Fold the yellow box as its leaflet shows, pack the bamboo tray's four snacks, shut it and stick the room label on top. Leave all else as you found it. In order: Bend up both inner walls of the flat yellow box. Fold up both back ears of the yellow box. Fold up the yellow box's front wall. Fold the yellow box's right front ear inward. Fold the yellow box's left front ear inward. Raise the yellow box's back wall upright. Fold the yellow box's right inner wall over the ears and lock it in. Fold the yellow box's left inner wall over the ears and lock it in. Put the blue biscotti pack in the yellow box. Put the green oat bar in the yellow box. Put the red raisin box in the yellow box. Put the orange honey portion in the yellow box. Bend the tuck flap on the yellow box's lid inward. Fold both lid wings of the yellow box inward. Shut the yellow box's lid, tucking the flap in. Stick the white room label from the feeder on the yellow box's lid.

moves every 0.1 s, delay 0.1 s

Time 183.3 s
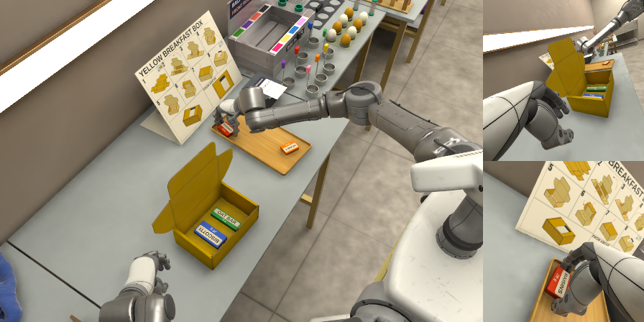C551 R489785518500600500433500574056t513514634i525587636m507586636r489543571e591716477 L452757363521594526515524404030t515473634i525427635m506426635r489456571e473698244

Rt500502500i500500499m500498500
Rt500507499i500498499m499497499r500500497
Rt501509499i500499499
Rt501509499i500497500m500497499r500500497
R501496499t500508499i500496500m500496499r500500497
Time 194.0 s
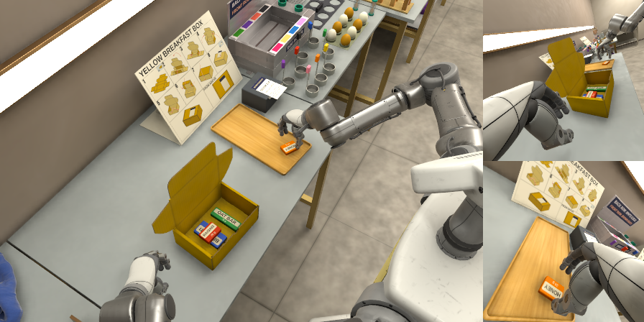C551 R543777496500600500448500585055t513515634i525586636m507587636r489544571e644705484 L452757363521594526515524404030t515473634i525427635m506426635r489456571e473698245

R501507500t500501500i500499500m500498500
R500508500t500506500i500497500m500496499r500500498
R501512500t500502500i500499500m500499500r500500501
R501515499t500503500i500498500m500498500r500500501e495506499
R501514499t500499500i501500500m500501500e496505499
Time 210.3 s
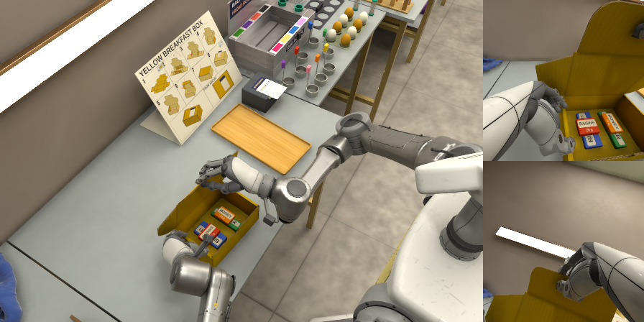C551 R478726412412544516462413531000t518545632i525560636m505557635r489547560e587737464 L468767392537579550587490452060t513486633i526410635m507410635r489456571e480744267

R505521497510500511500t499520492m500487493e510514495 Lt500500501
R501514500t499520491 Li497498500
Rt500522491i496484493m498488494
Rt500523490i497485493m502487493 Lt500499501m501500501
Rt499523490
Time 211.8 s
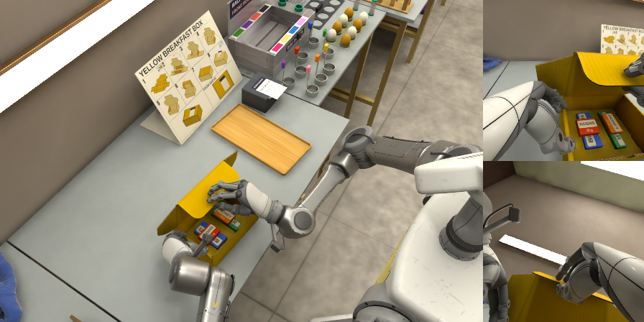C551 R483741409407533519471407522014t516536634i525564635m505570637r489546561e593746460 L468767392537579549587490452059t512487634i526411636m507411635r489456571e480744268

R497517505t498490500i500508500m501504497r500497507
R497513504t499497500m501500497r500499506
R497509504m502496498r500500504
R497506503t500503500m501493498r500500503
Rm501492498
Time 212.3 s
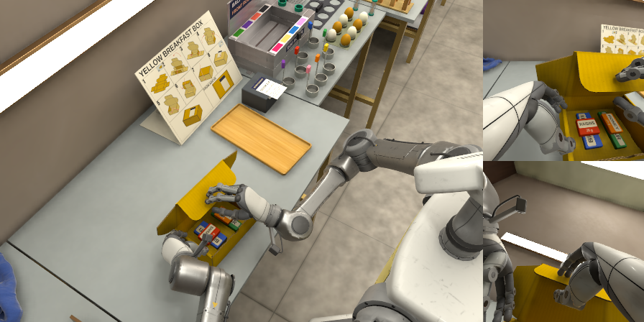C551 R482746410408533519471407523030t515529634i525572635m508578635r489544570e594748459 L468767392537579549587490451059t512487634i526411636m507411635r489456571e480743267

R498503502m500491498
Rm499491499
Rm499491499 Li497497499
Rm499492499 Lt500500499
Rm499493499
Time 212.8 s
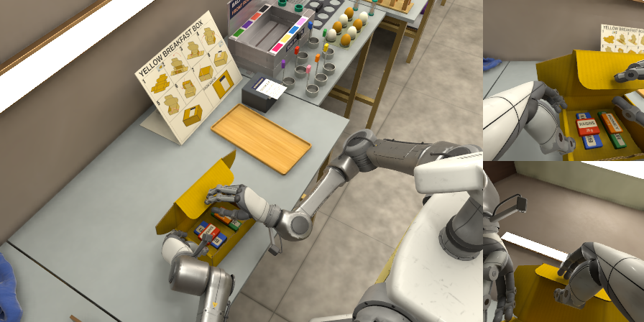C551 R482747410408533519471407523026t515530634i525572635m507571635r489543571e594748459 L468767392537579549587489451060t512487634i525411635m507411635r489456571e480743268

hold
Lt500499500
Li497498501
R500497501
R503487499m499497499e498494504 Lt500498501
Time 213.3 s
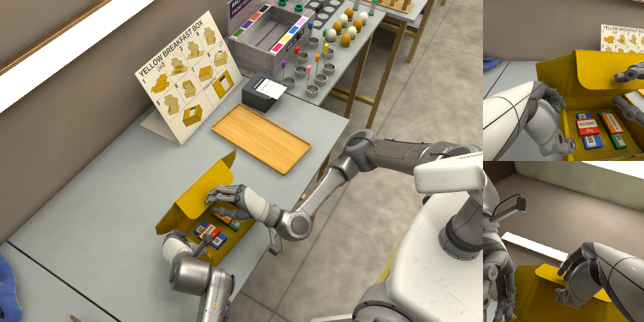C551 R482746410408533519471407523024t515530634i525572635m507569635r489543571e594748459 L468767392536579550587490452060t512488633i525411635m507412635r489456571e480744267

R504475498497500497500m499498500e496492505 L502508499
R504467498493501492500e494490505 L502501500
R506463496489501487500m500500501e491491504 L501495497
R513461490488500485500m500501500e487491501 L500488492
R516467487490500488500m501502500e486493499 L500485489t500501500i499499500
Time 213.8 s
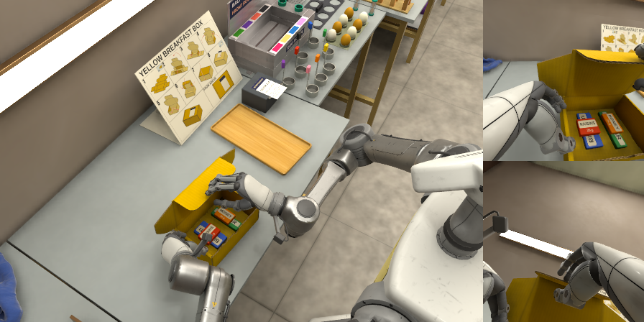C551 R485731408415550513456417535024t515530634i525572635m506569635r489543571e590743461 L468766391537579549587489452059t513486634i523409636m508411635r489456571e479742266

R512481491495500494500m501503500e491496498 L501489492i502501500m499500500
Li502502500
L501500501i503502500
hold
hold
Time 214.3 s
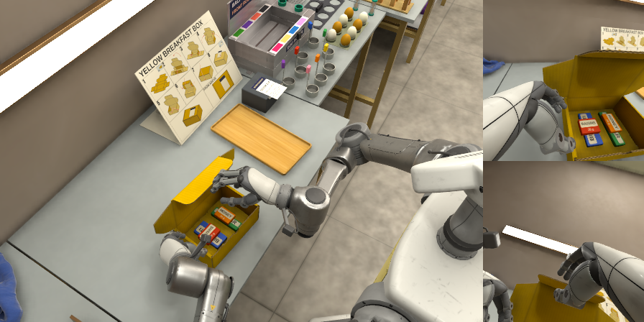C551 R488727405418556511452421538025t515530634i525572635m507572635r489543571e588742461 L467763389537579548587489451059t512487634i526411636m507411636r489456571e479740265

hold
R503500499
hold
hold
hold
R513501518493501497500 L493491491501499500500t500497500i500503500m500503500
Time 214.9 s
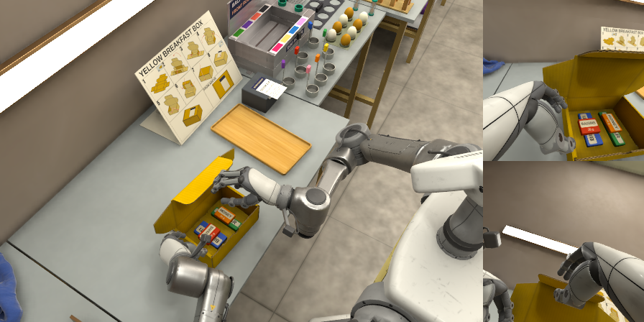C551 R488727405418555511452421538025t515530634i525572635m507572635r489543571e588742461 L468763389537579548587489451059t512487634i526411636m507411636r489456571e479740264

R526504535486501494500e541495521 L485482482503498500500t501494500i500507500m500507500
R533505544483501492500e553489527 L482477478504498501500t502491500i500510500m500510500
R533504545483502492500e554485525 L483477480504498501500t502489500i500511500m500511500
R531505545483502492500e556482523 L482478484503498501500t502490500i500511500m500511500
R529506544483502493500e557477521 L482479489503498501500t501492500i500506500m500505500
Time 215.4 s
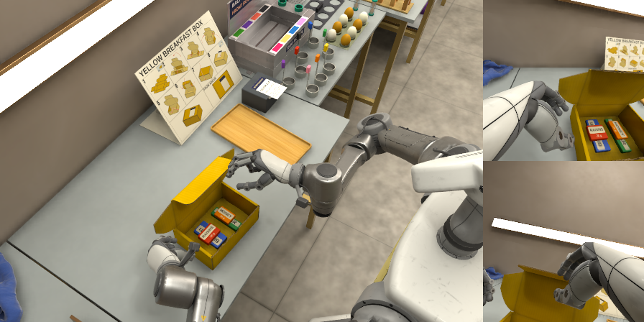C551 R501729423425566497445439557025t515530634i525572635m507572635r489543571e613737473 L459754380535577554588492454038t514476634i526423636m507422636r489456571e478731254

R525506545483502493500e555472518 L482479496503498501500t500497500i500504500m500504500
R519507545483502492500e548469515 L483479501503498501500t500501500
R508508544483502492500e534470512 L485478507503498501500t500498499i499503499m500504499r500500499
R498509542483502492500e520473510 L485479510504497501500t500499500i499500500m500501500r500501500
R490509540484502493500e508476508 L484481512504497501500
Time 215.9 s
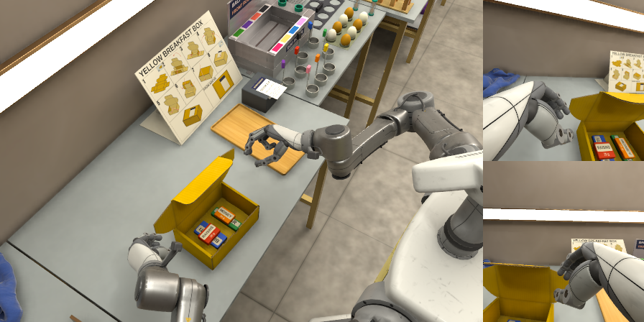C551 R510734445434572477440468573026t515530634i525572635m507572635r489543571e635722480 L450743380532574559590496456026t515471634i526429635m507429635r489456571e475726254

R486510538484502493500e499476508 L485485513503498501500i500499500r500500501
R480509531483502492500 L488491516503498501500
R478507523484502493500 L490498516503498501500
R484503511490502495500 L494501510503498500500
hold
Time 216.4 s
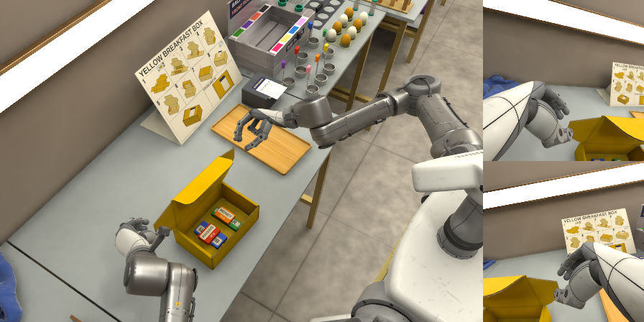C551 R501738461443570458440499580026t515530634i525572635m507572635r489543571e631713484 L443738388529571564591499460026t515471634i525428635m507429636r489457572e473728262

L502499499
R502499498 L502498499500500501500
R500501499 L502501501
R495509496 L504509508500499500500
R490517492500501500500 L508516514500498500500
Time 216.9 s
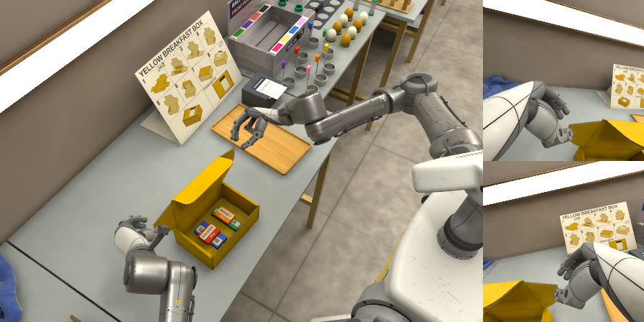C551 R500739461443571458441500580026t515530634i525572635m507572635r489543571e629714483 L443739389528571565592500460026t515471634i525428635m507429636r489456572e473730263

R486519487 L511518518
R486516485 L513516517
R492509488 L509509511
R498503495 L504503504
hold
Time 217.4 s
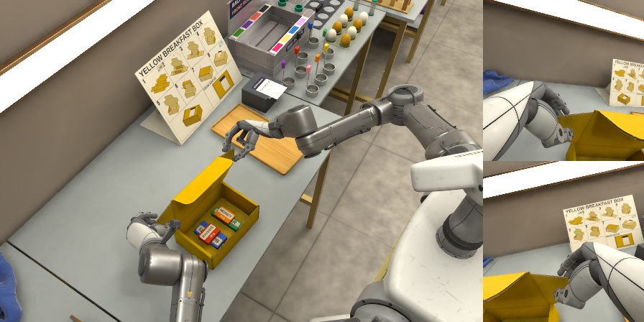C551 R494747455443571458441500581026t515530634i525572635m507572635r489543571e623722481 L447746396527571565592500462026t515471634i525428635m507429636r489456572e475738270

hold
L501499499
hold
hold
R500499500 L500499498
hold
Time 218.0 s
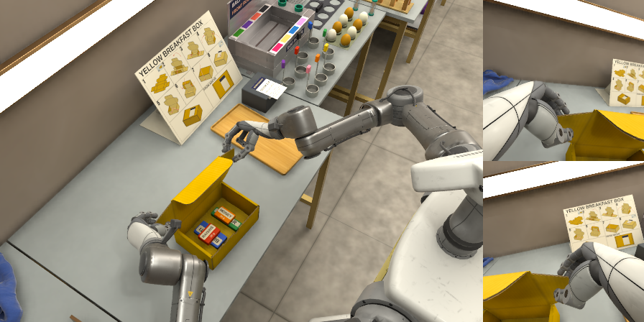C551 R494747455443571458441500581026t515530634i525572635m507572635r489543571e623722481 L447746396527571565592500462026t515471634i525428635m507429636r489456572e475738270

hold
R501499499
hold
Rt500502500i500497500m500497500 Lt501496500i500502500m500504500
Rt501504500i500495500m500495500 Lt501495500i500504500m500506500
Rm500495500 Lt501495500
Rt500503500i500495500m500495500 Lt501496500i500504500m500506499
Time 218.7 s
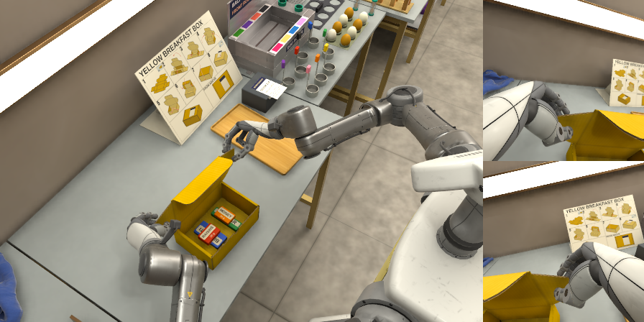C551 R494746455443571458441500581018t516533634i525568635m507567635r489543571e623722481 L447746396527571565592500462018t516467634i525432635m507434636r489456572e475738270

Rt500503500i500495500m500495500 Lt501496500i500504500m500506500
Ri500495500m500495500 Lt501496500i500504500m500505500
Rt500503501i500495500m500495500 Lt501496500i500504500m500505500
Rt500503501i500495500m500495500 Lt501496500i500504500m500506500
Rt501504500i500495500m500495500 Lt501496500i500504500
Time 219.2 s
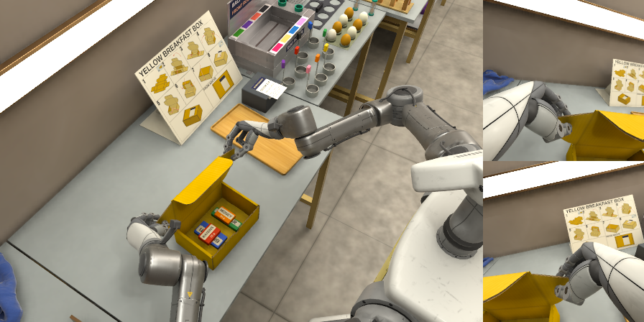C551 R494746455443571458441500581007t516537635i525560636m507560636r489543571e623722481 L447746396527571565592500462006t517461634i525437635m507441636r489456572e475738270

Rt501506500i500494500m500495500 Lt500501500i500504500m500500499
Rt501506500m500498500 Li500505500m500499499
Rt500504499i500498499m499498499 Li500505500
Rt501510496i499497498m499494496r500500498 Lt500498500i500501500m500501500
Rt501516493i498495496m499490494r500500497 Lt501491498i499501499m500505498r500500498
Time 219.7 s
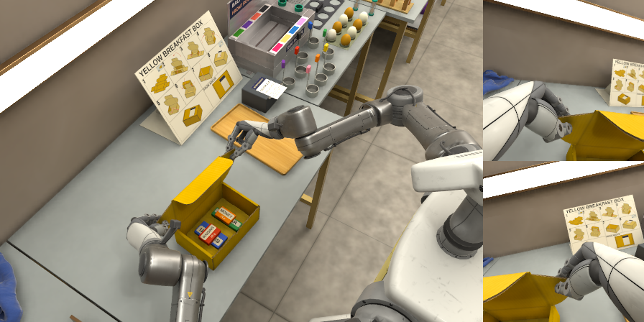C551 R494747455443571458441500581000t517540634i525555635m507558636r489543570e623722481 L447746396527571565592500462003t517461634i525443635m507441636r489456572e475738270

Rt501517493i498494497r500500497 Lt501485496i499504498m499508497r500500497
Rt501517494m499490496r500500497 Lt502483494i499506497m499509496r500500497
Rt501516495r500500497 Lt501485494m499509495r500500497
Rt501516495i499493498r500500497 Lt501484494i499506497m499510495r500500497
Rt501516494m499491495r500500497 Lt501485495r500500497
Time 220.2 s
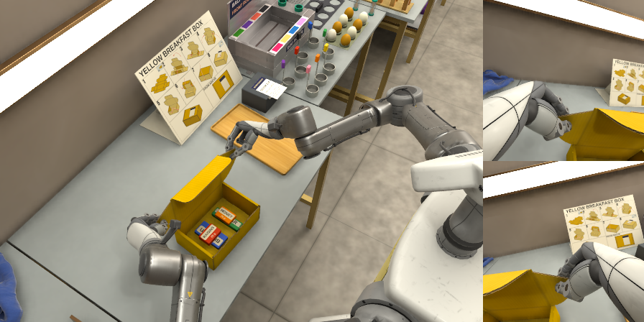C551 R494747455443571458441500581000t517541634i525555635m507557636r489544566e623722481 L447746396527571565592500462000t517458634i525444634m507442635r489456567e475738270

Rt501516494r500501497 Lt501485495i498506498r500500497
Rt501516494r500501497 Lt501485494r500499497
R503499497500503500500t501516494i498494497 L504499498500497500500t501485494r500499497
R507500494500509500500t501516494r500501498 L509499496500492500500t501485494r500499497
R509500489500513500500t500516494e494516493 L513500495500487500500t501485495
R509500486500515500500t500516494r500501499e489519491 L516500495500485500500t501485495r500499498
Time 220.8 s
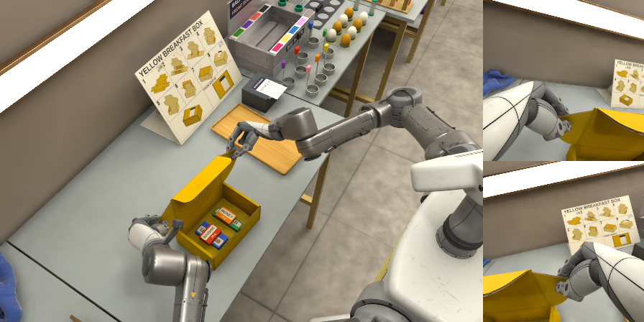C551 R495747454440571463448500585000t517541634i525555635m507557635r489545561e622726479 L449746395522571567595500468000t517458634i525444635m506442635r489455562e478742271

R508500483500516500500t500516494r500502499e483521489 L519500497500484500500t501485495
R505501481500518500500t500516494e476524486 L521501501500483500500t500485495r500498499
R502501479500518500500t500515494e468524483 L522501505500482500500t500485495
R499501478500518500500t500515494e462524480 L522501507500482499500t500485495i499508497
R496502478500519500500t500515495i498492497m500493497e457523478 L521501510500482499500t500485494m500506497
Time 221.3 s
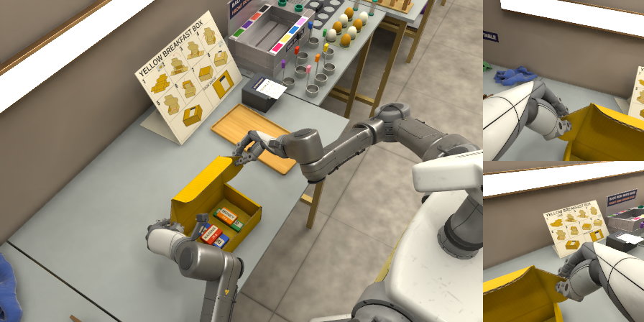C551 R499747447431571483476500597000t517542634i525556635m506555634r489547560e611737472 L457746394500571571600501499000t517458634i525443635m506445634r489453560e485754282

R493501478500519500500t500516495e453520474 L521501513500481500500t500485494i499508497m500505498
R490501478500519500500t500516494i498492497m500495498e450517471 L520501516499481500500t500484494
R487501478500519499500t500517494m499496498e449514468 L519500519499481500500t500484494m500504498
R490504479500514501500t500517494e462512473 L519503515501485501500t500484494i498510496
R499509480502505503500t502517494i498488496m499493497e488514482 L520508506503492503500t502484494m499507496e512509515
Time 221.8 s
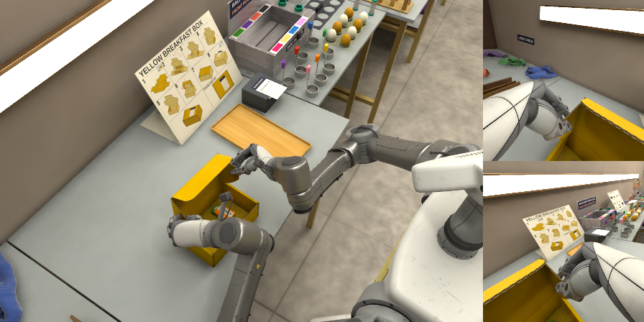C551 R495747439430570509512499599002t517541634i525562637m507556635r489547560e589746458 L464747400475571566594501534001t517458634i526439636m507444635r489453560e492762305

R508514482504498505500t502517494e510520487 L520513498505497505500t501484494m499508496e512510493
R510517483505494506500t502516494e521524487 L519516495505499506500t501484494
R509520484505493506500t502516494m500491495e526526486 L516520494505500506500t501484494
R507522486505493505500t502516494e528525486 L514522495505500505500t501484494
R506523488505493505500t502516493m499491495e529523486 L512523496505500505500t501484494
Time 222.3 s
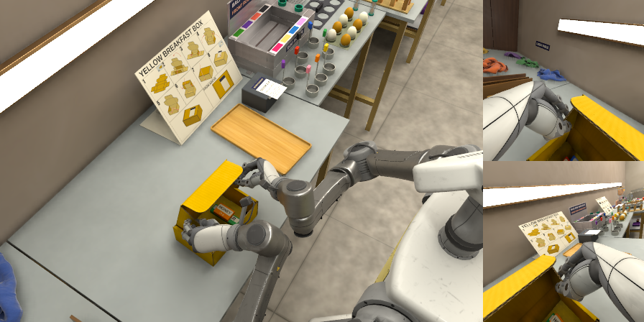C551 R500753434423561516513492599003t517541634i526564637m507557636r489547560e598757451 L471752396461561569589507544001t517458634i526437636m507444635r489453560e499767298

R505523489505493505500t502517493e530521486 L512524497505500505500t501484494m499507497
R505523491504493505500t502517494e530519486 L510524498505500505500t501484494
R504522492504494505500t502518494m500494497e527513490 L508523498504500504500t502484494
R504519495503494503500t502518494m500494497e521506497 L505520498503501503500t502484494
R503513497502495502500t502518493 L502515498502501502500t502484494
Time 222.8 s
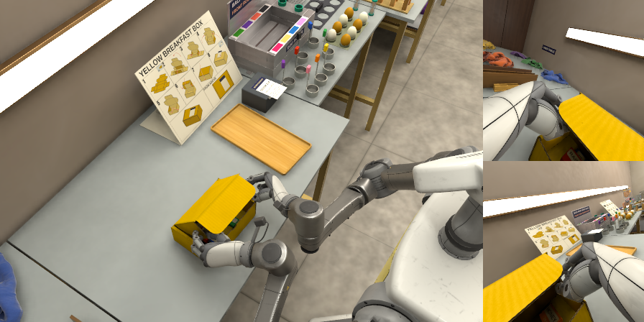C551 R504763431416551517509483598004t517540634i527565638m507556635r489547560e612766445 L475762393452549573586512549001t517458634i527437636m506445635r489453560e505771290

R502509499501496501500t502518493 L500513497t501484494m500505497
R501505500 L499512498t501484494
R501502500 L499511499t501484494i496514495
L500508500t501484494m500506497
Lt501485494
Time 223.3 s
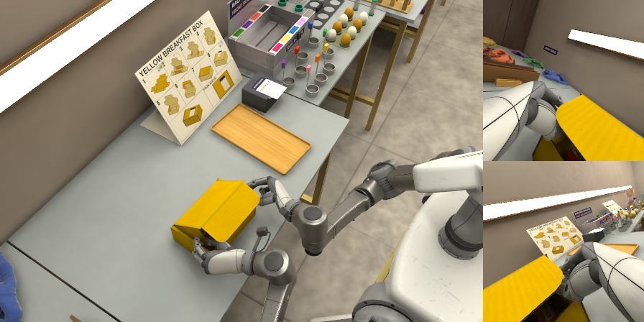C551 R505766431414549516507481598003t517539634i526562637m507555635r489547560e615766446 L474766392451546574586512549000t517457634i526438636m506444635r489453560e506771287

Lt501485495i497513496
L501506501499501499500t501485494
Lt501485495
Lt501485494
Rt502510497i499493498m500497499 Lt501485494
Rt500499500i501500500m500499500 Lt501485494
Ri500501500m500501500 Lt501485494
Lt501485494
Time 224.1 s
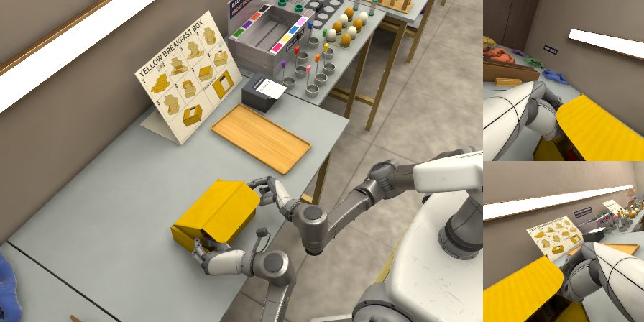C551 R505766431414549515507481598006t516537635i527563637m507555635r489547560e615766446 L474766392451546574586512549000t517457634i526439637m507444635r489453560e506772287

Rt500500499i499501500m500502500 Lt501485494
Ri500501500m500502500 Lt501485494
Rt499496500i500505500m500506500 Lt501485494
Rt499492500i500510499m500514500r500498505 Lt501485494
Rt499493500i499511499m499512500 Lt501485494
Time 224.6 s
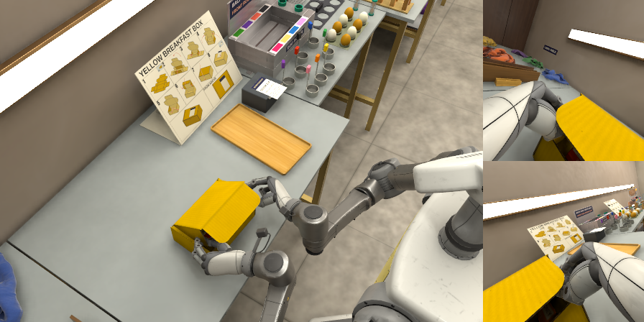C551 R505766431414550514506482598016t516534634i526569637m507563635r489547561e615766446 L474766392451546574586512549000t517458634i526439636m507444635r489453560e506772287

Rt500497500i499504497m499507500r500499506 Lt501484494
Rt500501500i500497499m500501500r500499506 Lt501484494
Rt500503500i500495499m500499500r500499505 Lt501484494i498512495
Ri500496500r500498504 Lt501484494
Ri500498500 Lt501484494
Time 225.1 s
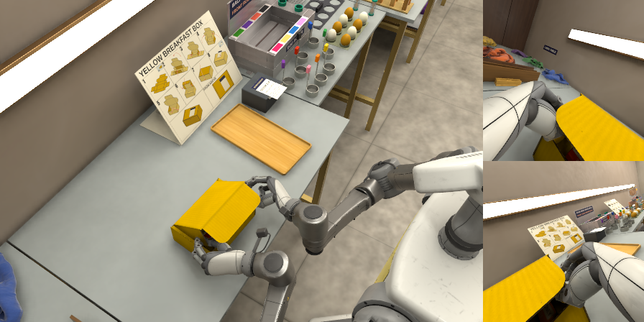C551 R505766431414550514505482598020t516533634i525569635m507569635r489543571e615766446 L474766392451546574586512549000t517458634i526439636m507444635r489453560e506772287

Lt501484494
Lt501484494
R500499500 Lt501484495
Lt501484495
R501498499 Lt501484494
R503498499 Lt501484494
R506498497 Lt501485494
R509499495 Lt501485494
R512499492e506501499 Lt501485494
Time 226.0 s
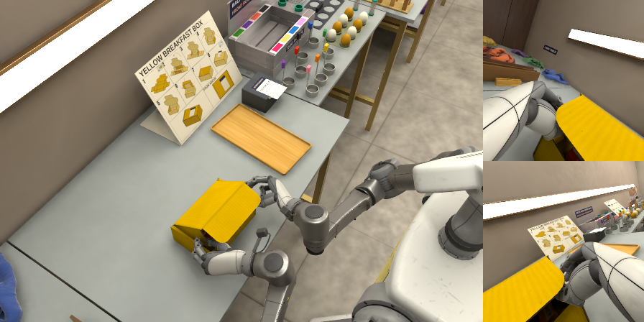C551 R506765430414550514505482598020t516533634i526569635m507569635r489543571e616766446 L474766392451546574586512549000t517458634i526439636m507444635r489453560e506772287

R515498491 Lt501484494
R516497493 Lt501484494
R515497497 Lt501484494
R515497504500498499500 Lt501484494
R517495513500494497500e524485522 Lt501484494
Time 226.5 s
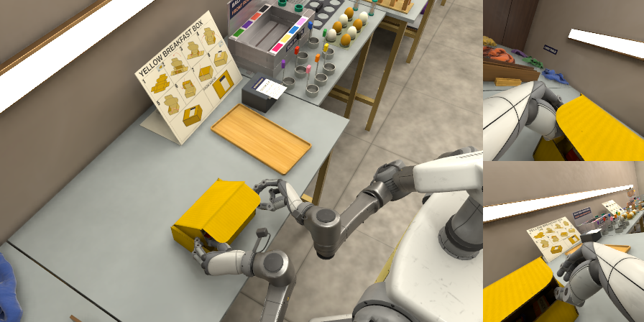C551 R514764427414550514505482598020t516533634i526569635m507569635r489543571e622766446 L474766392451546574586512549000t517458634i526439636m507444635r489453560e506771287

R515495514499493497500e523482525 Lt501484494
R508496509499496498500e513488515 Lt501484494
R502499502 L500505501t501484494m499506497
Lt501484494
Lt501484494m499505498
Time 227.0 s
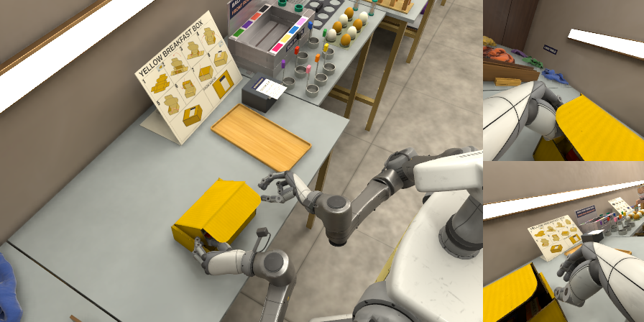C551 R518763431416553507498483598020t516533634i526569635m507569635r489543571e628761452 L475766392451546574586512549000t517458634i526439636m507444635r489453560e506771287

Lt501484494
Lt501484494
Lt501484494
Lt501484494
Lt501484494
Lt501484494
Lt501484494i497513495
R500498501501499499500t500498500i500502500m500502500 Lt501484494
R501490510504496495500t499494500i500505500m500506500 Lt501484494
R501481520507493490500t499491500i500509500m500509500 Lt501484494
R501476524508492488500t498489500i500511500m500511500e500466534 Lt501484494
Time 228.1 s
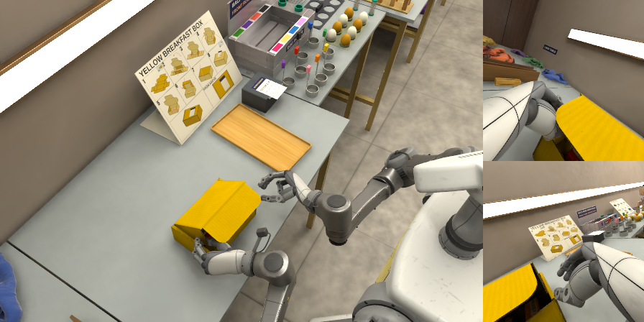C551 R519760434418557506493479598027t515529634i526572635m507572635r489543571e629756458 L475766392451546574586512549000t517458634i526439636m507444635r489453560e506771287

R499474521508491487500t498489500i500511500m500511500e496464534 Lt501484494
R494469512508491487500t499491500i500509500m500509500e485466529 Lt501484494
R489463503508491487500i500505500m500505500e472468524 Lt501484494
R486461495509491487500e462469519 Lt501484494
R484463490509491487500e456470514 L500505500t501484494
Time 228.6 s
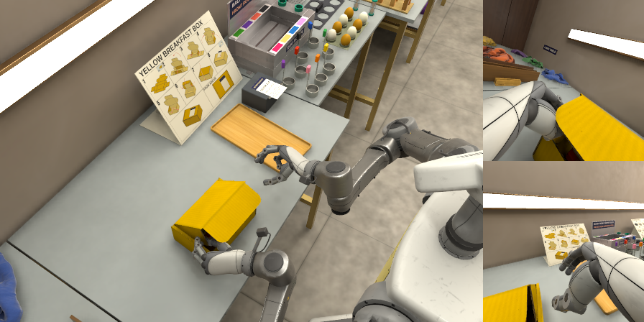C551 R516744441434575504470468590054t513516634i526586635m507586635r489543571e619739472 L475766392451546574586512549000t517458634i526439636m507444635r489453560e506772287

R482470485509491487500e453472509 Lt501484494
R480478481508491487500e452475504 Lt501484494
R480487477508491487500e453480499 Lt501484494
R480495473508491487500e454484494 Lt501484494
R479500471508491487500e454486489 Lt501484494
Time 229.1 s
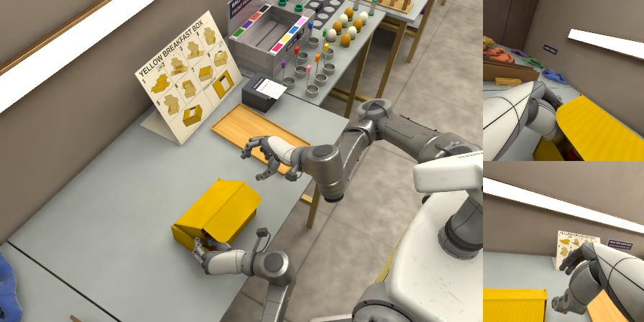C551 R507735432450586507451465580054t513516634i526586635m507586635r489543571e595728473 L475766392451546574586512549000t517458634i526439636m507444635r489453560e506772287

R479502470508492487500e455487487 Lt501484494
R479503469508491487500e457487485 Lt501484494
R479503469508491488500e459487483 Lt501484494
R478503469508491488500e460486481 Lt501484494
R480503471508492488500e463486481 Lt501484494
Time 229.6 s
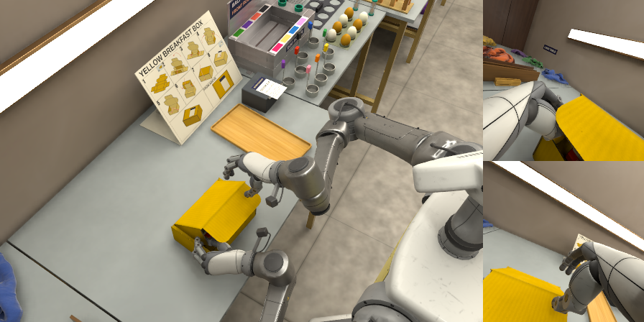C551 R497736417469594514431468565054t513516634i526586635m507586635r489543571e572721464 L475766392451546574586512549000t517458634i526439636m507444635r489453560e506771287

R488502481505494492500 Lt501484494
R496500493 Lt501484494
Lt501484494
Lt501484494
Lt501484494
